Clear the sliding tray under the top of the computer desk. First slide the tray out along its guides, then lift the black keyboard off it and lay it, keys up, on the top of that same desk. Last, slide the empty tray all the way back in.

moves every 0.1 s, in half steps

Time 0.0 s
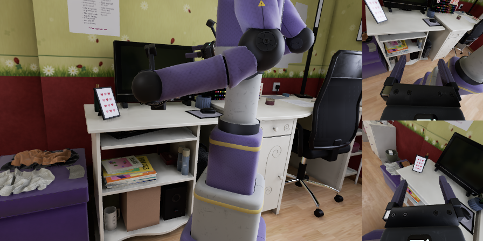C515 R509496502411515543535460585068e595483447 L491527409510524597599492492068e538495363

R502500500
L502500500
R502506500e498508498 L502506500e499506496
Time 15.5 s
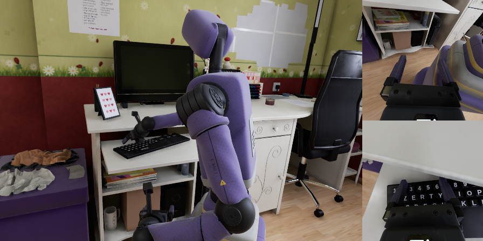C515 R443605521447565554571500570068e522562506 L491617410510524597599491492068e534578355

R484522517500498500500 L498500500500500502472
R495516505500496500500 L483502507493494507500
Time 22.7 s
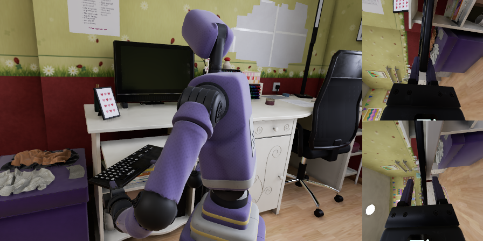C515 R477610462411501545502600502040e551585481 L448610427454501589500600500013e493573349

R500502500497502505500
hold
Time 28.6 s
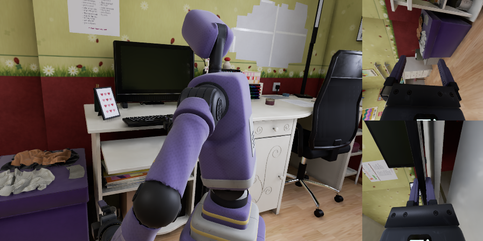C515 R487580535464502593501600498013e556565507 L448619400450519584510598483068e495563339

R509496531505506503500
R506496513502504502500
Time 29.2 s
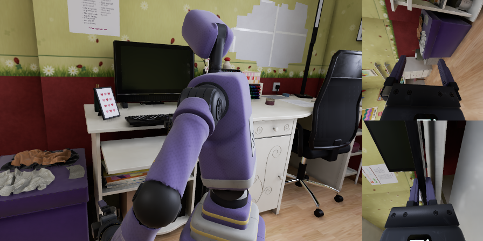C515 R488580539467501594501600499013e556564508 L448619400450519584510598483068e495563339

hold
L500500498
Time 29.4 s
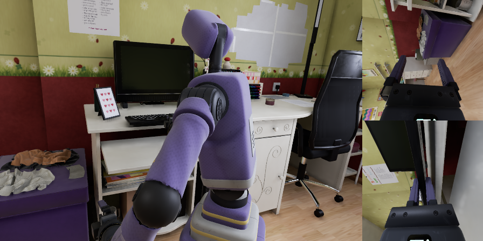C515 R488580539467501594501600499013e556564508 L448619400450519584510598483068e495563339

R502496498503500504500
L502498498
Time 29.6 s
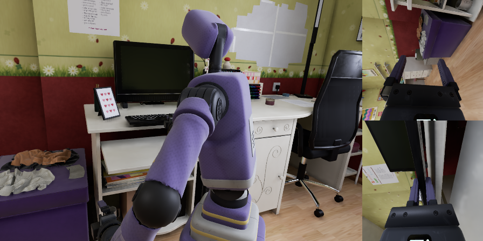C515 R488580539467501594500600499013e556564508 L447619400450519584510598484068e495563339

hold
hold
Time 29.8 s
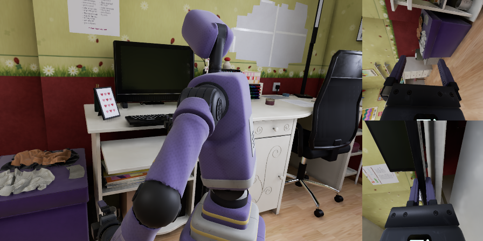C515 R488581539467501594500600499013e556564508 L447619400450519584510598483068e495563339

R500506500
R500516502
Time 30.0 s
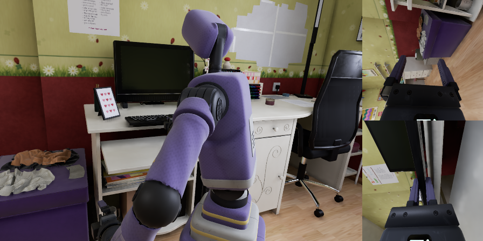C515 R488582539467500594500600499013e556565507 L447619400450519584510598483068e495563339

R500520502
R500520502502500500517
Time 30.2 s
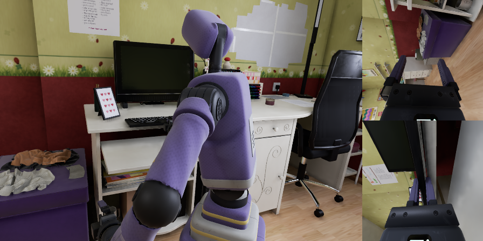C515 R488585540467501594500600500013e556566507 L447619400450519584510598483068e495563339

R500510500
R502502500
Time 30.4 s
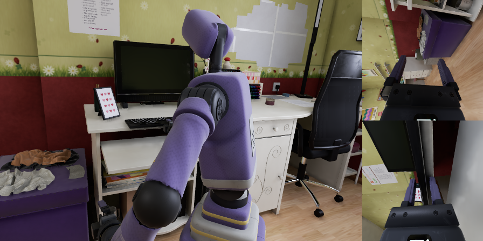C515 R488586540467500594500600500030e555567506 L448619400450519584510598484068e495563339

R502500500500500500500
R502500498
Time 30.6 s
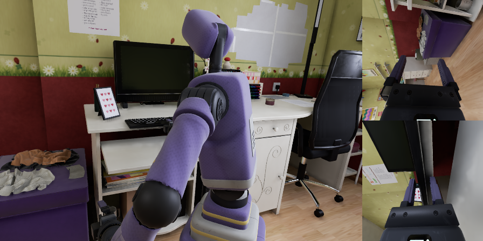C515 R488586540467500594500600500030e555567506 L447619400450519584510598484068e495563339

R507498481
R515498465
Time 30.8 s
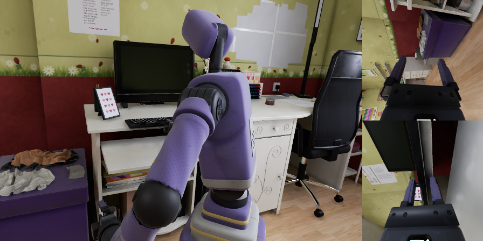C515 R489586537467500594500600500030e556567506 L447619400450519584510598484068e495563339

R516496463498500498500
R513492468491500497500
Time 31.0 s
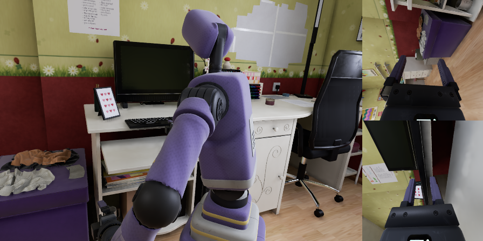C515 R490585533467502594501600498030e557568505 L447619400450519584510598484068e495563339

R507486483483500495500
R504480497477500494500
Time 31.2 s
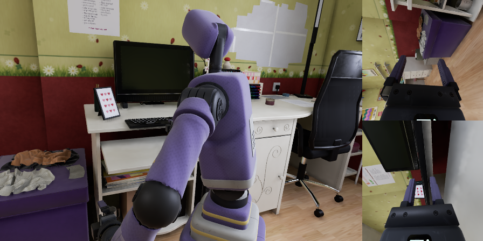C515 R491584532467510594503599491030e558567506 L447619400450519584510598484068e495563339

R501478506479500493500
R499482508481500493500
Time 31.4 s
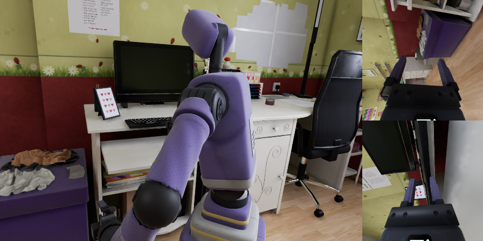C515 R491582532467517593505599484030e558564507 L447619400450519584510598484068e495563339

R492488524487500496500
R484494539
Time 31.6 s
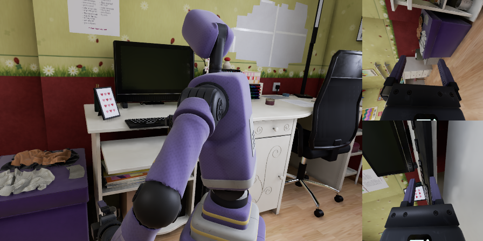C515 R489581536468522592507597479030e558562509 L447619400450519584510598484068e495563339

R481498548
R482498550
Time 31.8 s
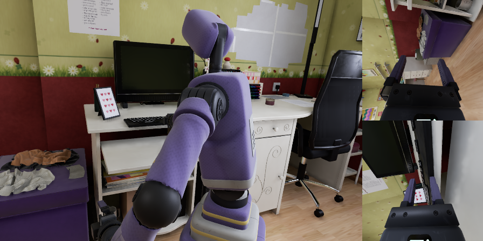C515 R487581541468523592507597479030e556561510 L447619400450519584510598484068e495563339

R483498547500500500500
R486498539
